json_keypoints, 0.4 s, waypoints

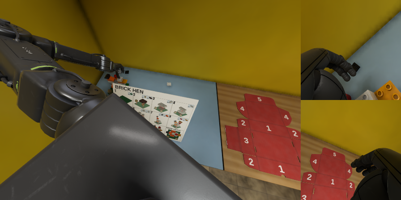R 459 -336 1289, 0 0 -100, 100 0 0, 81, tips 13 -10 103, 18 89 104, 3 90 105, -11 90 102, -24 88 86. L 351 527 966, -1 0 -100, -89 -45 1, 40, tips 11 -14 103, 20 -66 105, 5 -66 105, -8 -34 55, -18 -33 50. Base. Head 40 61. Camera 99 38 1520, 37 31 -88, 65 -76 0
{"right": {"points": [459.3, -336.5, 1409.1, 408.9, -336.0, 1289.1, 509.5, -335.9, 1289.0], "thumb": [12.5, -10.4, 103.3], "index": [17.7, 89.0, 104.3], "middle": [3.3, 89.6, 105.3], "ring": [-10.5, 89.9, 102.2], "little": [-23.7, 87.8, 85.8]}, "left": {"points": [351.8, 526.7, 1086.2, 324.3, 513.0, 966.4, 377.7, 540.1, 966.0], "thumb": [10.6, -13.8, 103.5], "index": [19.6, -66.2, 105.2], "middle": [5.4, -66.4, 105.0], "ring": [-8.1, -34.1, 55.3], "little": [-17.7, -33.0, 49.9]}, "base": [0.0, 0.0, 0.000], "head": [0.705, 1.070]}

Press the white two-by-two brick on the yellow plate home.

{"right": {"points": [461.8, -331.1, 1410.0, 411.3, -331.0, 1290.1, 511.9, -330.9, 1289.9]}, "left": {"points": [336.1, 521.7, 1120.2, 308.8, 507.9, 1000.1, 364.2, 536.1, 1000.4], "thumb": [13.7, -12.0, 104.6], "index": [19.6, -66.3, 105.1], "middle": [5.3, -66.4, 105.0], "ring": [-8.1, -34.0, 55.0], "little": [-18.0, -33.5, 49.4]}, "base": [0.0, -0.1, 0.000], "head": [0.704, 1.069]}
